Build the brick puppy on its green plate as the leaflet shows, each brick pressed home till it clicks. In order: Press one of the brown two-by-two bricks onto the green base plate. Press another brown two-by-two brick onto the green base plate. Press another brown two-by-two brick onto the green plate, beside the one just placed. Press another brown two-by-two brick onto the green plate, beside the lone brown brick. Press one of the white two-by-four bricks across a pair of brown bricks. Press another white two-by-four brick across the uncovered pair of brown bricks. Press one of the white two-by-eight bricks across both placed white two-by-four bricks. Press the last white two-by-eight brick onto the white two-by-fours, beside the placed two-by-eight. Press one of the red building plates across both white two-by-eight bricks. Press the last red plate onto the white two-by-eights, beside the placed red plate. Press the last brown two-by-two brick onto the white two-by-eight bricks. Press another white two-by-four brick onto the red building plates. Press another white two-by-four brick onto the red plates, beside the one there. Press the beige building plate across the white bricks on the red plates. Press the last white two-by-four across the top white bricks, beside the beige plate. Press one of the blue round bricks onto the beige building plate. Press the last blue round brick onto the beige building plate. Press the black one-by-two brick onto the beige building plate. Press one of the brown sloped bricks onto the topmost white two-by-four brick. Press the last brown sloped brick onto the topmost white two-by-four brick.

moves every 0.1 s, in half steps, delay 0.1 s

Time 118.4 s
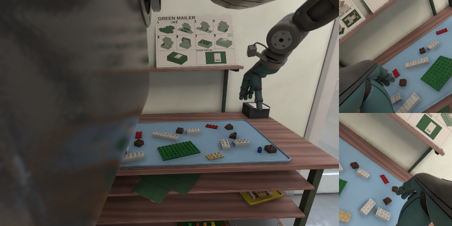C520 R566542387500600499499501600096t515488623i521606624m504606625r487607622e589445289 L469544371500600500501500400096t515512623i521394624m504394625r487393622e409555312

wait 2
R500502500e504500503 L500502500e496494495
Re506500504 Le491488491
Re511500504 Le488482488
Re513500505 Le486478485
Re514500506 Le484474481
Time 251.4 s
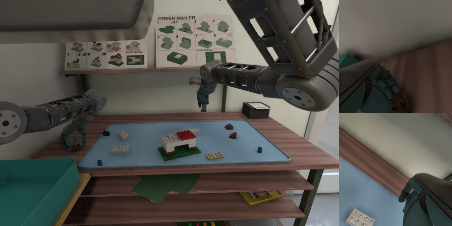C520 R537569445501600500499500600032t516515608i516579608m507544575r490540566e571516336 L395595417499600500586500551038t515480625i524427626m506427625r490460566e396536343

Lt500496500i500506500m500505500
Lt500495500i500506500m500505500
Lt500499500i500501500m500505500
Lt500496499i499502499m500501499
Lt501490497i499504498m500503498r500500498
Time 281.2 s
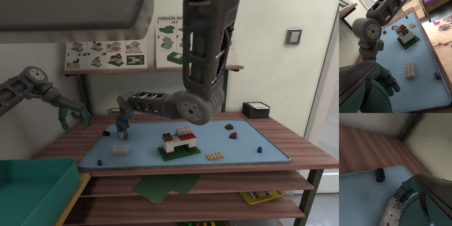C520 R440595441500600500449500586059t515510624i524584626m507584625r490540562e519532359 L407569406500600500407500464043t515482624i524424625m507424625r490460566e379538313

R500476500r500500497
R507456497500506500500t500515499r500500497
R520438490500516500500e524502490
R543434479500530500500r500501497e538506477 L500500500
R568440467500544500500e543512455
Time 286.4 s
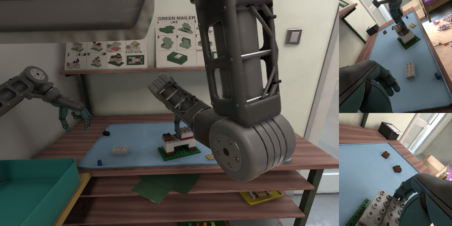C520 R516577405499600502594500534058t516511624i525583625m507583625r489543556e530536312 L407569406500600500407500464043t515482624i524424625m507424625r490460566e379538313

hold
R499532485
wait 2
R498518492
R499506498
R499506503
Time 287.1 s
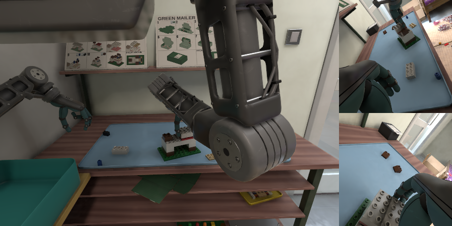C520 R516577405500600501594500534058t516510624i525583626m507583625r489543556e530537312 L407569406500600500407500464043t515482624i524424625m507424625r490460566e379538313

hold
R500506500500502500500
R500506496500504500500
R501508497500498500500
R502508499498494501500
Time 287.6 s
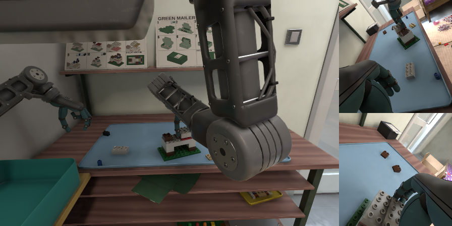C520 R516577405500600501594500533058t515510624i524583626m507583625r489543556e530537313 L406569406500600500407500464043t515482624i524424625m507424625r490460566e379538313

R500506500498498501500
R497506499500504500500
R499508498500500500500
R503508496500494500500
R501506497498496501500
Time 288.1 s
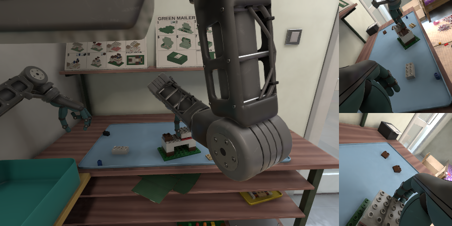C520 R516577405500600501594500535058t515510624i524583626m507583625r489543556e530537312 L407569406500600500407500464043t515482624i524424625m507424625r490460566e379538313

hold
R498506501498502501500
R499506498500502500500
hold
R499506498
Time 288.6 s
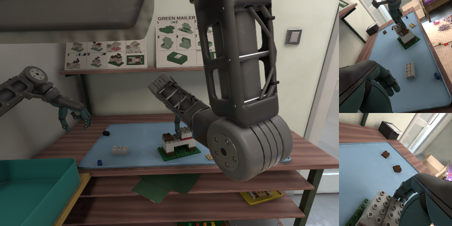C520 R516577405500600501594500534058t515510624i524583626m507583625r489543556e530537313 L407569406500600500407500464043t515482624i524424625m507424625r490460566e379538313

hold
R499508498
R500514496
R498518492
R500520491
R499520489
R499520489
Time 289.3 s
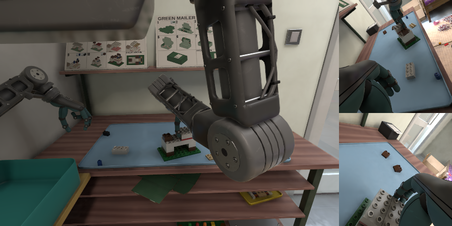C520 R516578405500600501594500534058t515510624i524583626m507583625r489543556e530537312 L407569406500600500407500464043t515482624i524424625m507424625r490460566e379538313

R498522487
R498524487
R498524487
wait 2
R499512494t501519498i499491500m499491499
R498502501t500499500i500499500m500499500
R499500503t500498500i500502500m500502500
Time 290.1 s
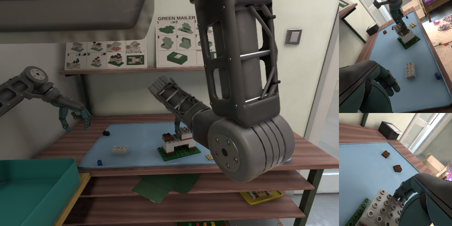C520 R516578405500600501594500534059t515509624i525584626m507584625r489543556e530537312 L407569406500600500407500464043t515482624i524424625m507424625r490460566e379538313

R498498501t500496500i500504500m500504500
R498490501t500490500i500510500m500510500r500499502
R500478500t500492500r501498506
R500470500t500496500i499503500m499503500r501497507
R500466500t500501500r500499506
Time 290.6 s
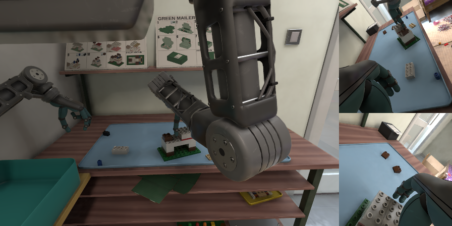C520 R516574405500600500594500534079t515500625i524593626m507593625r490541561e529537313 L406569406500600500407500464043t515482624i524424625m507424625r490460566e379538313

R500466500r500500504
R500466500
R500476500
R500486500
Rr500499501
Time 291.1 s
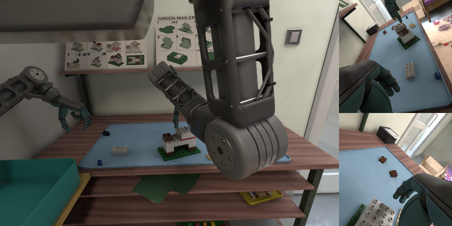C520 R516567405500600500594500534076t515501625i524592626m506592625r490541565e529537314 L406569406500600500407500464043t515482624i524424625m507424625r490460566e379538313

hold
hold
Rm500499500
Rt500497500i498504500m499488499
Rt500492500i495509500m499468484
Rt500489499i494511498m500456461
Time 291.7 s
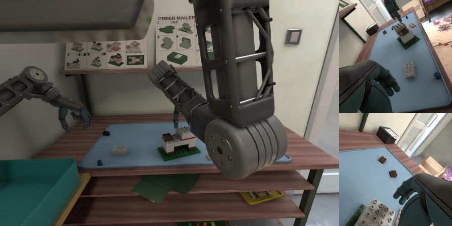C520 R516567405500600500594500534074t515497625i521598626m505575621r490540566e529537314 L406569406500600500407500464043t515482624i524424625m507424625r490460566e379538313

Rt500490499i494508498m501469456
Rm501487473
hold
Rm500499494
Rm500500495
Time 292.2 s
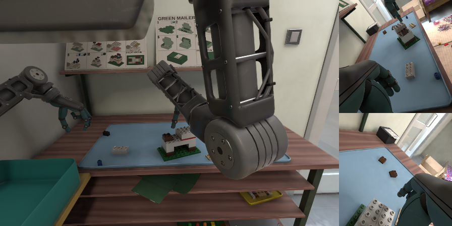C520 R516567405500600500594500534071t515488623i516604624m506544578r490540566e529537314 L406569406500600500407500464043t515482624i524424625m507424625r490460566e379538313

R500500500500498500500t500510501i500495501
R505500497500492500500t500516500i500488501
R511500495500482500500t500515498i500488500e534490488
R521500492500470500500t500511493i500493498
R524502490500462500500t500512485i499491487
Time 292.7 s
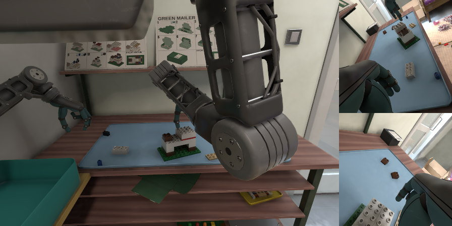C520 R517567404500600500591500542048t515505622i516590626m506544574r490540566e532536313 L406569406500600500407500464043t515482624i524424625m507424625r490460566e379538313

R531502487500452500500t500510486i500488483
R535502485500446500500t501511490i501490485
R537500484500442500500t501511496i501491494e604438458
R537500484500442500500t501507499i501490499
R535500485500440500500t501502500i501495500
